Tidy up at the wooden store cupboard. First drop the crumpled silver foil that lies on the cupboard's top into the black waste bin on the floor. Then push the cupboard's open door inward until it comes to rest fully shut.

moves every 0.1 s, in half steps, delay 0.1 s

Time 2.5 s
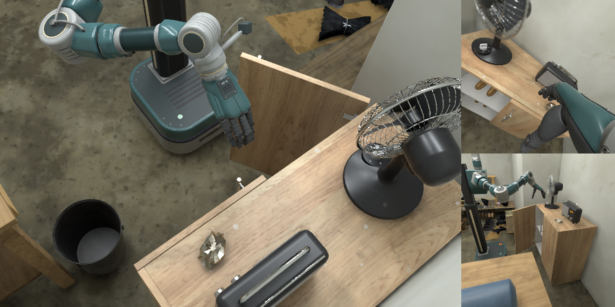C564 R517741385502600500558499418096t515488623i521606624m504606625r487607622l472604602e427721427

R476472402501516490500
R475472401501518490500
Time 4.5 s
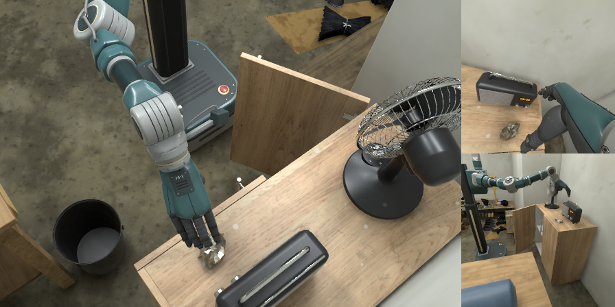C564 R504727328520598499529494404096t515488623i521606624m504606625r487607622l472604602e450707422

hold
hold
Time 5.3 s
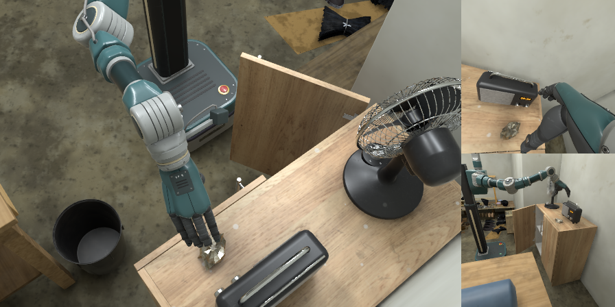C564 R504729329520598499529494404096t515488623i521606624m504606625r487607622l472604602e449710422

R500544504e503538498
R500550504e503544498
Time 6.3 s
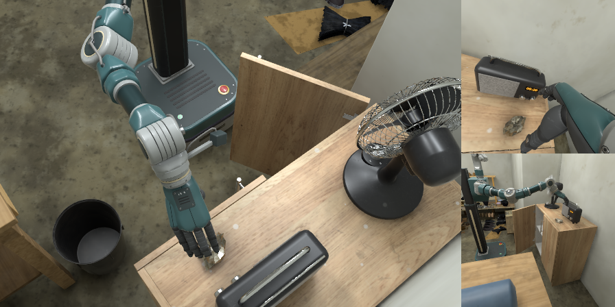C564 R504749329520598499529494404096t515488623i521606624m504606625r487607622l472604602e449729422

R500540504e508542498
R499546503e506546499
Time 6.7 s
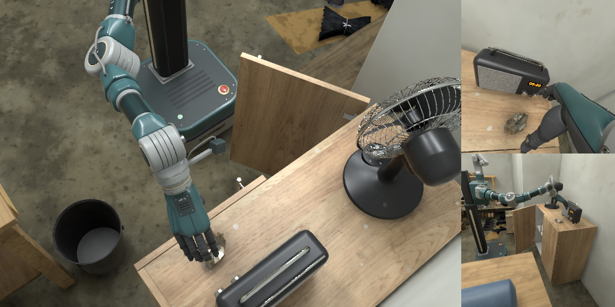C564 R504757329520598499529494404096t515488623i521606624m504606625r487607622l472604602e449736422

R500540504e504540500
R500536504e504536500
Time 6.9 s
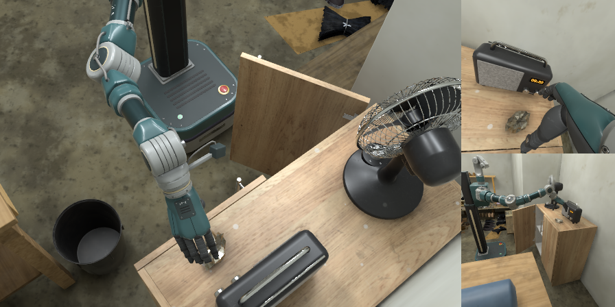C564 R504762329520598499529494404096t515488623i521606624m504606625r487607622l472604602e449743422

R500532504e506534499
R499534503e506536499
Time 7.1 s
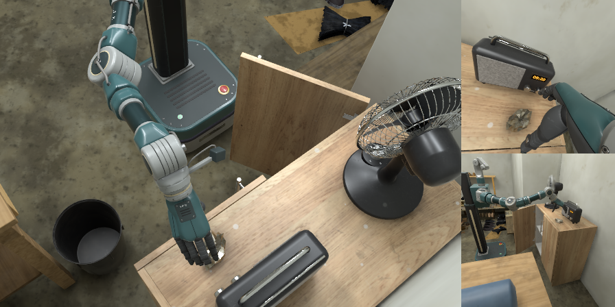C564 R504765329520598499529494404096t515488623i521606624m504606625r487607622l472604602e449745422

R499540503e506542499
R500542504e506544499
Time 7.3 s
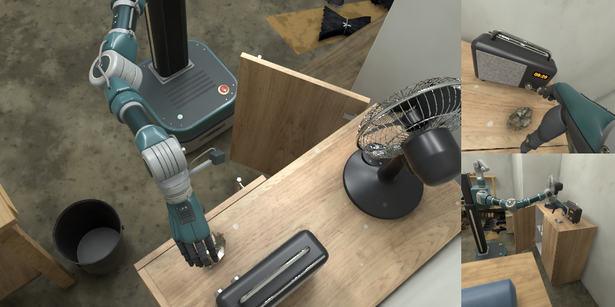C564 R504769329520598499529494404096t515488623i521606624m504606625r487607622l472604602e449748422

R500536504e506540499
R500524504e509532499
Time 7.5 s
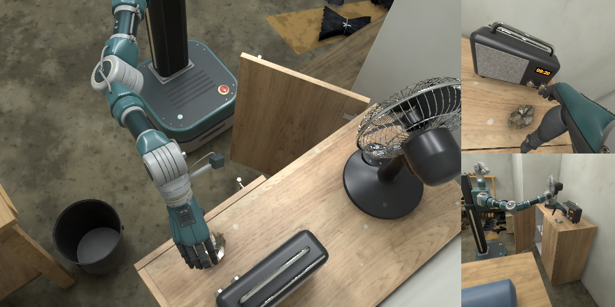C564 R504774329520598499529494404096t515488623i521606624m504606625r487607622l472604602e449755422

R500512504
R500502504
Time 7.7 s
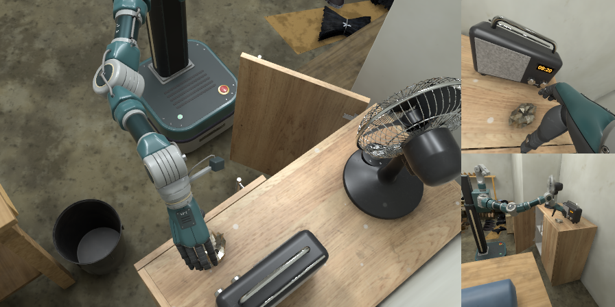C564 R504776329520598499529494404096t515488623i521606624m504606625r487607622l472604602e450758422

hold
hold
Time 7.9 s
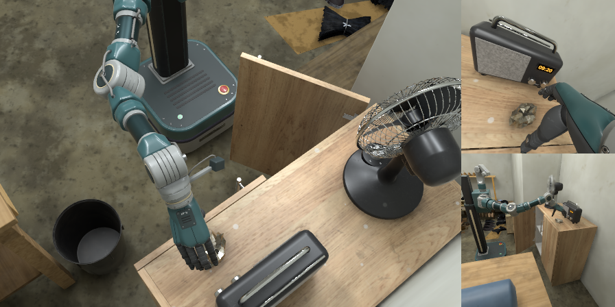C564 R504776329520598499529494404096t515488623i521606624m504606625r487607622l472604602e449757422

hold
R514522496501502495500
R526542489500502488500
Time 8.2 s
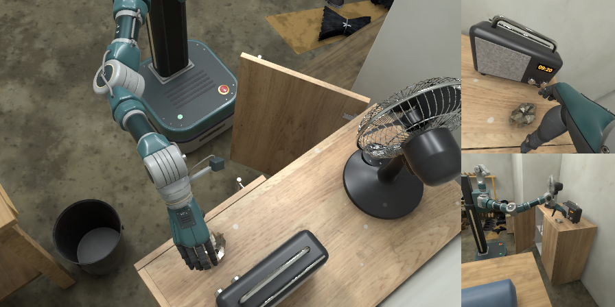C564 R504776329520598499528493404096t515488623i521606624m504606625r487607622l472604602e450758422

R527558491501502490500
R514556496
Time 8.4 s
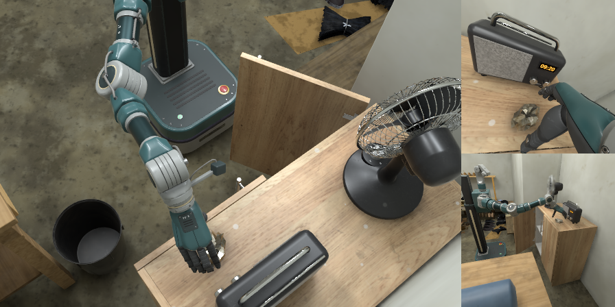C564 R507782327525597500527493404096t515488623i521606624m504606625r487607622l472604602e452760422

R507552503
R502542503
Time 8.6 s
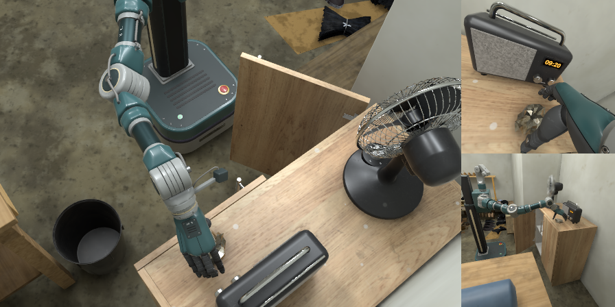C564 R509788327525597500527493404096t515488623i521606624m504606625r487607622l472604602e452763422

R502524503
R502508503
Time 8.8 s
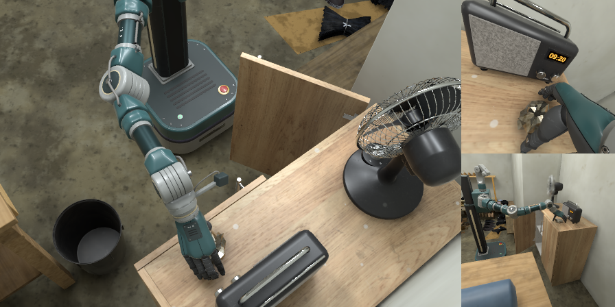C564 R509792327525597500527493404096t515488623i521606624m504606625r487607622l472604602e452764422

hold
hold
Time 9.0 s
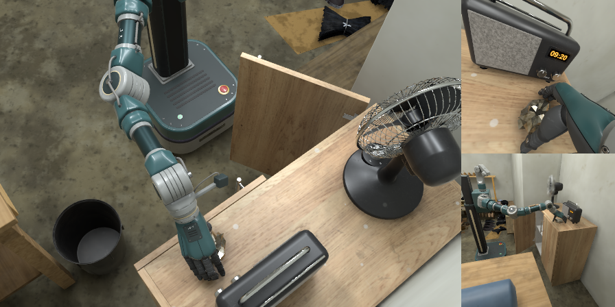C564 R509792327526597500527493404096t515487623i521606624m504606625r487607622l472604602e452764422

Rt500505501i500495501m500494500r500495500l500496502
R500502504t500511501i500489501m500489500r500489500l500492504
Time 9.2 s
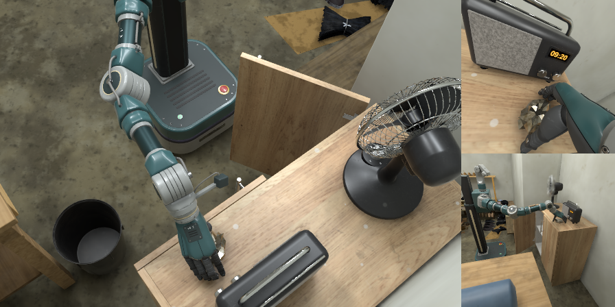C564 R509792327525597500527493404096t515487623i521604625m504605625r487606622l472603603e452764422

Rt500512502i500488501m500488500r500488500l500492504
Rt500516502i500488500m500488500r500488500
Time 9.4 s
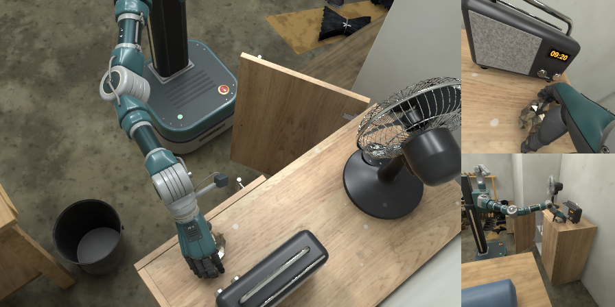C564 R509792327525597500527493404089t515491623i521595626m504596625r488597622l472597606e452764422

R500504500497500499500t500516501i500489500m500488500r500488500l501494503
Rt500516501i500489500m500488500r500488500l501490503
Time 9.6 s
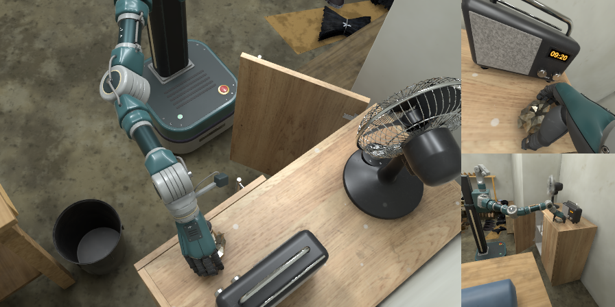C564 R509791327525597500527493404078t516496624i521588626m504589625r488590622l472595607e452764422

Rt499515501i500489500m500488500r500488500l500489502
Rt499515501i500496500m500495500r500495500
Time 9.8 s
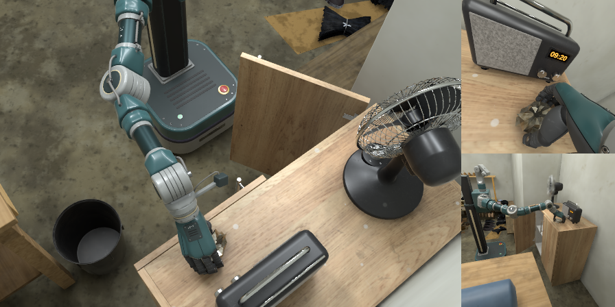C564 R509791327526597500527493404068t516500624i521583626m504584625r488584622l473589609e452764422

Rt499514500i500496500m500496500r500496500l500495500
R499508503t499512500m500498500l500496500
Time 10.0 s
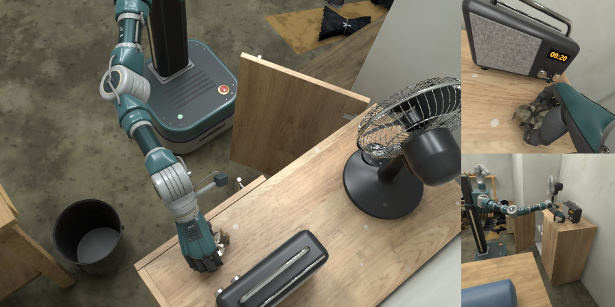C564 R509791327526597500527493404059t516505625i521580626m504580625r488580622l472583609e452764422

Rt499501500i500498500m500499500r500496500l500494500
Rt499504500i500496499m500498499r500495500l500494500
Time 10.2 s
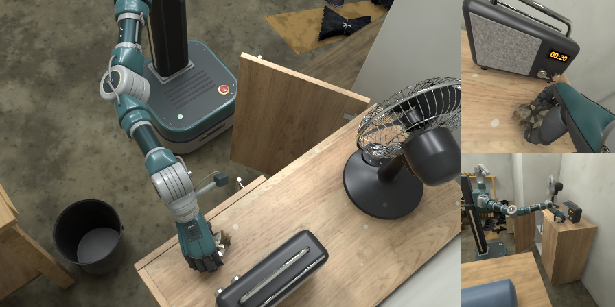C564 R509791327526597500527493404058t516507624i521580626m504580626r488578622l472580609e452764422

Rt499505500i500495499m500497499
Rt499507500i500494499m500496499r500496500l500497500
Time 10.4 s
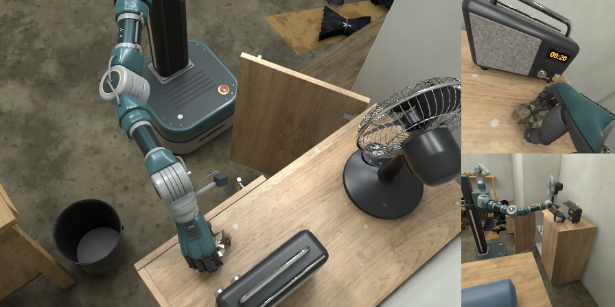C564 R509791327526597500527493404057t516506624i521578625m504578625r488575622l472577609e452764422

Rt499508500i500495500m500497500r500499500l500497500
hold
Rr500499500
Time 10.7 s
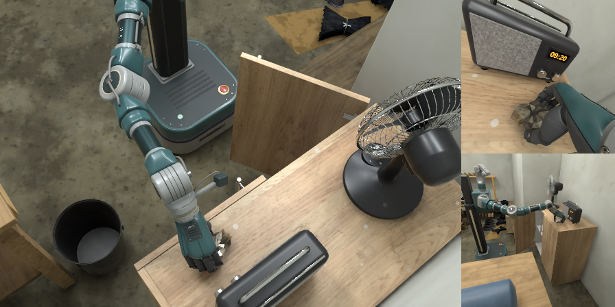C564 R509791327526597500527493404056t516506624i521578625m504578625r487575622l472574609e452764422

hold
hold
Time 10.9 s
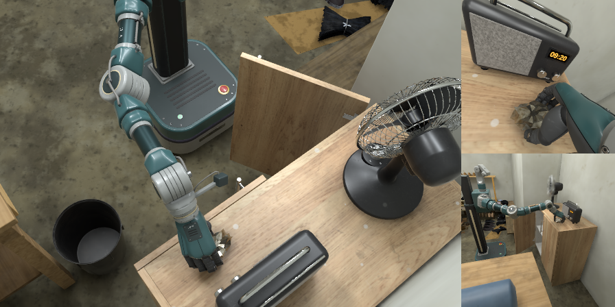C564 R509791327526597500527493404056t516507624i521578625m504578625r487575622l472574609e452764422

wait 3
R499490503
R498460504
R492432514
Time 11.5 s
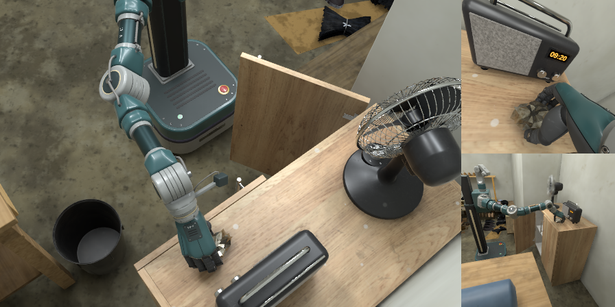C564 R509791327525597500527493404056t516507624i521578625m504578625r487575622l472574609e452764422

R482422528
R480442529
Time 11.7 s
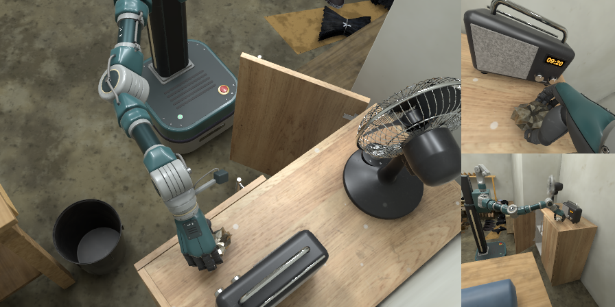C564 R508783329526597500527492404056t516506624i521578625m504578625r487575622l472574609e448761422

R489470516
hold
